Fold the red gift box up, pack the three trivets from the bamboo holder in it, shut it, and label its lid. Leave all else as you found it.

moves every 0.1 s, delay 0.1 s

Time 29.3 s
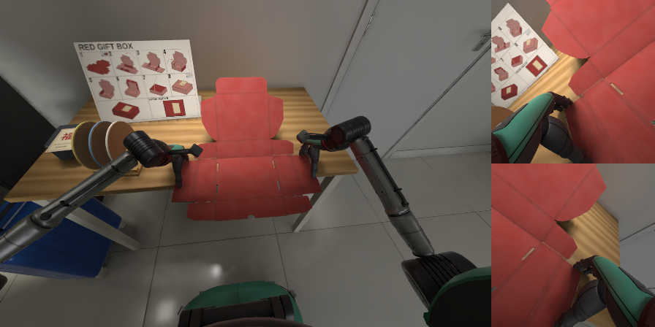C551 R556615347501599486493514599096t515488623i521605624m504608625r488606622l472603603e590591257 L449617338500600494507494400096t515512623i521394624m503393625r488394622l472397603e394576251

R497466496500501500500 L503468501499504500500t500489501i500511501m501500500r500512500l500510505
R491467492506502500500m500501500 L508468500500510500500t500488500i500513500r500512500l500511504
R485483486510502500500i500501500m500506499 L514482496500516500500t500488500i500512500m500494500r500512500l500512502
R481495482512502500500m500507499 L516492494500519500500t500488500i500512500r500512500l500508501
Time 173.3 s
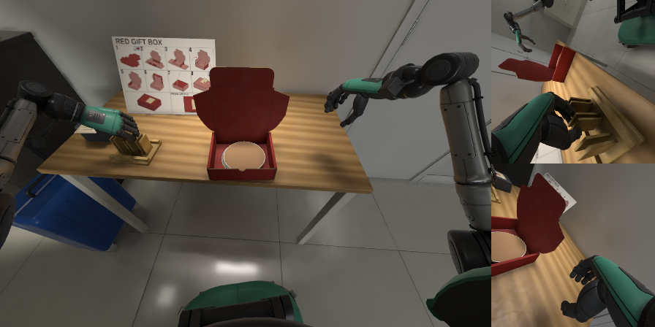C551 R566572356492598515453483587046t515516624i521578625m504577625r488578621l472580609e603577264 L400604364506589546401500512013t516466624i521437626m504438625r488443622l473441609e400560271

Lt500502499i501498499m500496500r500497500l500497500
Lt500507500i500495500m501492501r500493500l500493500
Lt500508501i499495500m500490501r500490500l500491500
Lm500489501r500492500
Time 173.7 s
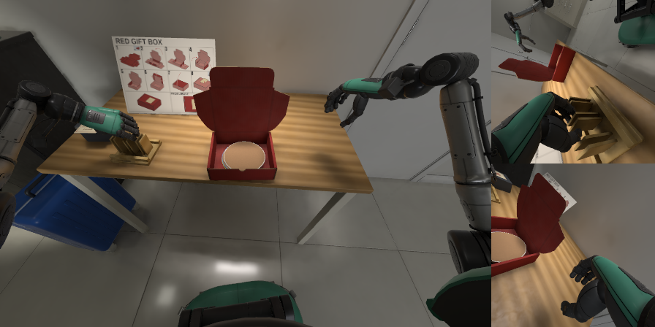C551 R566572356492599515453483587046t515516624i521578625m504577625r488578621l472580609e603577264 L400604364506589546401500512019t516469623i522434625m504436624r488438622l473436610e400560271

Lt500507501i499500500m500487501r500496500
Lt500507501m500487502
Lt500508501m500486502
Lt500509501m499486502
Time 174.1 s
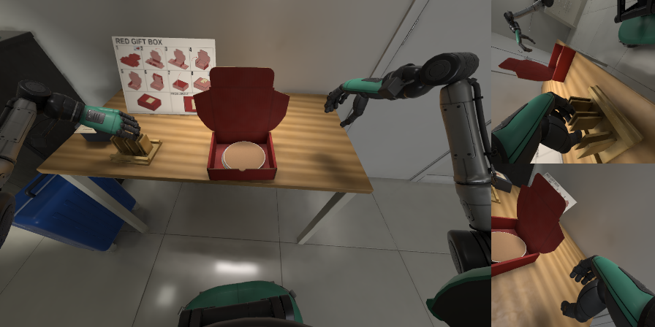C551 R566572356492599515453483587046t515516624i521578625m504577625r488578621l472580609e603577264 L400604364505589546401500512022t514470623i521431625m504434623r488431622l473429609e400560271

Lt501510502m499485503
Lt501511502m499484503
Lt501512502m500483503
Lt502513501m500482503
Lt502513501m500481503
R497498501501500500500t500497500i500502500m500503500r500503500l500503500 L501502499t502514501
R483491504507502502500t500492500i500508500m500508500r500508500l501506500 L501491497t502515501m500480503
R468482508513505504500 L501477494t502518501i500498500m500477503r500498500l500498500
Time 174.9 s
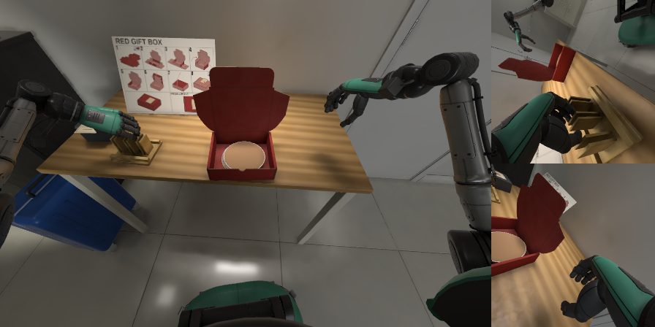C551 R565572357492598516453482587049t515514624i521579625m504579625r488580621l472582609e602578264 L400603364506589546401500512024t514471624i521431625m504432624r488431622l473429609e399560271

R459477509516507505500l501502500 L502466492498498499500t502517501i500496500m500481501r500496500l500496500
R457474509517507505500l500502500e479513508 L505459492496495496500t501514500m499487500
R458475508517506505500e476514509 L509466495494490494500t500510500m499493500
R458477509517506505500l499502500 L514477499492487492500t499493500m500513499
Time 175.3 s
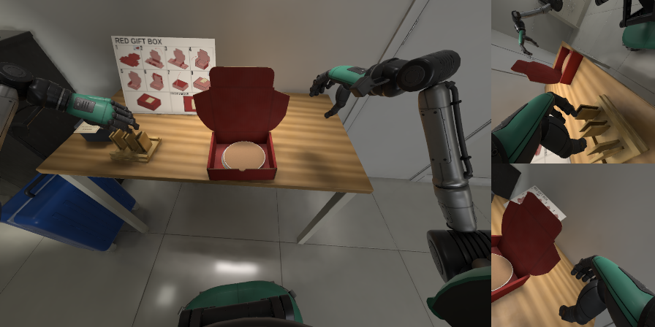C551 R551564360488593536462462584062t515508624i521586625m504585625r488586621l473586609e597581266 L401591361506590543400502509055t517489625i521428625m504410627r487427622l473426609e397560269

R458478510516507504500 L516486501490485491500t498489500m500518499
R457477510516507504500 L516487502490485490500t499490500
R457476510517506505500 L516488501491485490500m500507499
R457477509517506505500 L515487501491485491500t500498500
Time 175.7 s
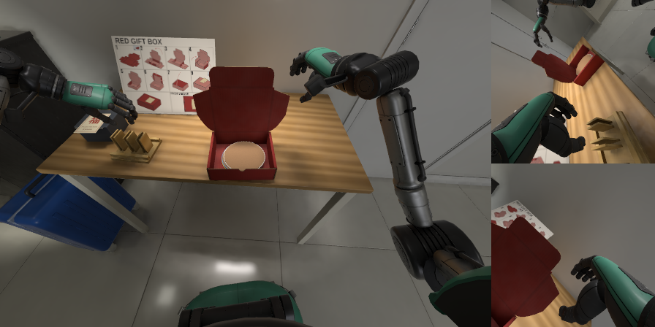C551 R531552366486579560474439575062t515508624i521586625m504585625r488586621l472588609e582587272 L408583361510594532402516485039t515480625i521428625m504426626r487427622l473425609e397561268

R457478509517506505500 L515487501491485491500
R457478510517507505500 L515487501491485491500
R457479511517507505500 L516488501491485491500
R456478510517507504500e467498511 L515488501490485491500
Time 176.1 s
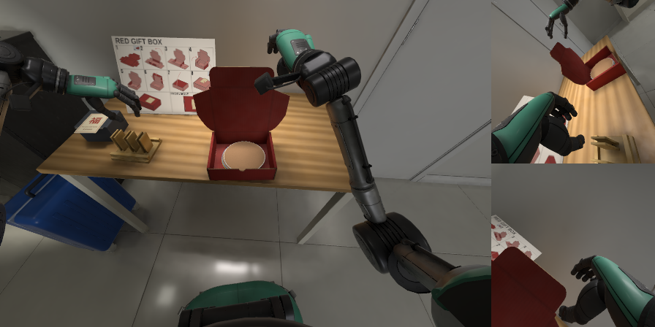C551 R516543370487564576484423562062t515508624i521586625m504585625r488586621l472588609e569590275 L413578361516596523409523465037t515479625i521428625m504427625r487427622l473425609e398562268

R456478510517507504500e480489517 L515487501490485490500
R461479510516506504500e487485520 L516487501491485490500
R475486506511503503500e492490513 L516488501491486491500
Re497496505 L516489502491486491500
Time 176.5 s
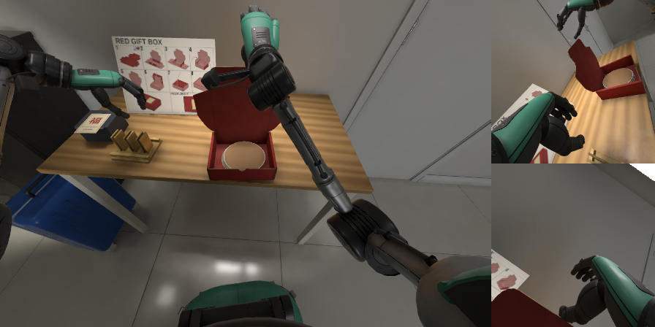C551 R498533375491544589495410544062t515508624i521586625m504585625r488586621l472588609e559587281 L420573361525596514423528443037t515479625i521428625m504427625r487427622l473425609e398564267

L517488503491485491500
L517489504491485491500
L517491505491485491500e501502500
R500500500 L517492506491485490500
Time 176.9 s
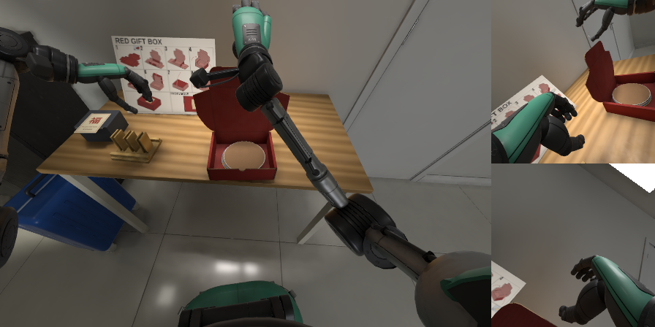C551 R496532375491541591496409540062t515508624i521586625m504585625r488586621l472588609e558586282 L427569362534594507440528425037t515479625i521428625m504427625r487427622l473425609e399566267

L517492507491485490500
L519492508490485491500
L519492508490485491500
L519492507491485491500
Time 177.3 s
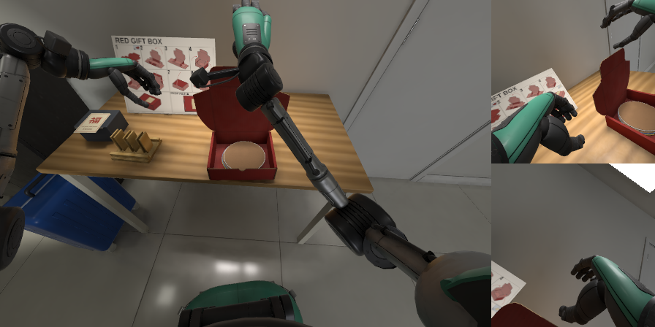C551 R496532375491541591496409540062t515508624i521586625m504585625r488586621l472588609e558586282 L434565365546589503461523411037t515479625i521428625m504427625r487427622l473425609e401566268

L518493507491484491500
L518493507491485491500
L518493508491485491500
L519493508491485491500
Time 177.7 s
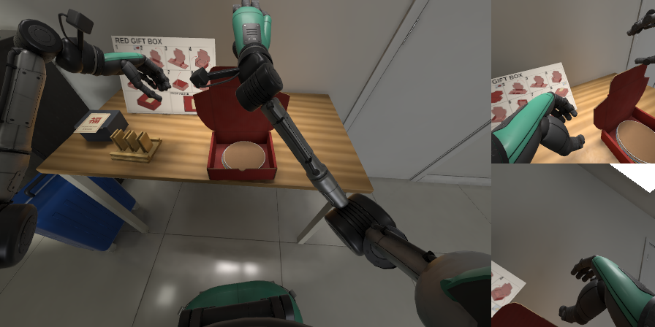C551 R496532375491541591496409540062t515508624i521586625m504585625r488586621l472588609e558586282 L443562369557582503487512402037t515479625i521428625m504427625r487427622l473425609e405567271

L519493507491485491500
L517493506491486491500
L511495504494491494500
L505498502498496498500
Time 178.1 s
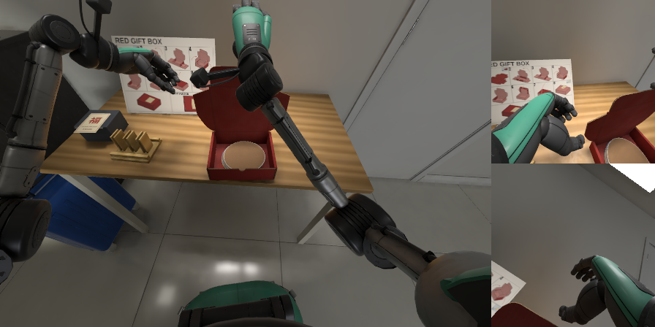C551 R496532375491541591496409540062t515508624i521586625m504585625r488586621l472588609e558586282 L451559371567574505508500400037t515479625i521428625m504427625r487427622l473425609e408567273

hold
hold
R500504512e505494506
R499510522e505492507
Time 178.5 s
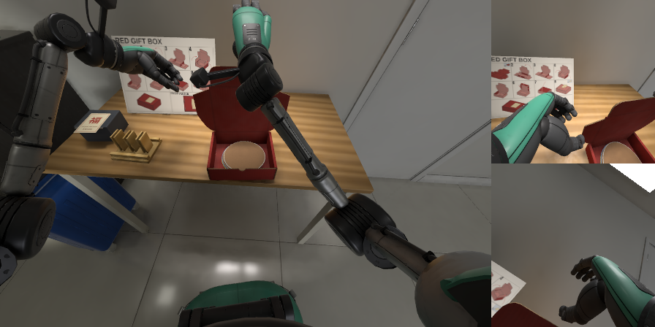C551 R496532375491541591496409540062t515508624i521586625m504585625r488586621l472588609e559585283 L452558372567574506509499400037t515479625i521428625m504427625r487427622l473425609e408567273

R500515517
R500517503500499500500
R500515489
R501511482499500500500
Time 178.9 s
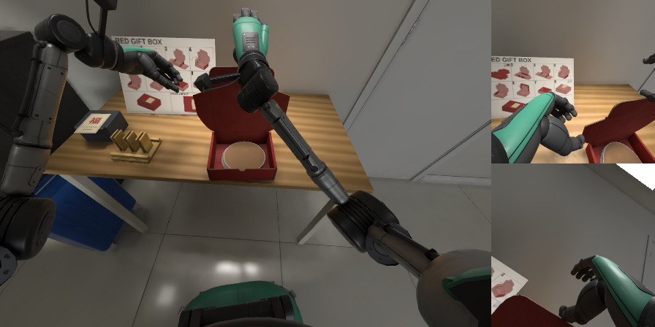C551 R496538380491540591496408540058t515512624i521586625m504585625r488586621l472588609e560586282 L451559372567574506509499400037t515479625i521428625m504427625r487427622l473425609e408567273

R501514481498500500500t500494500
R500517484497500500500t500489500
R500522486497500499500t500485500
R501527488497500499500t500479501
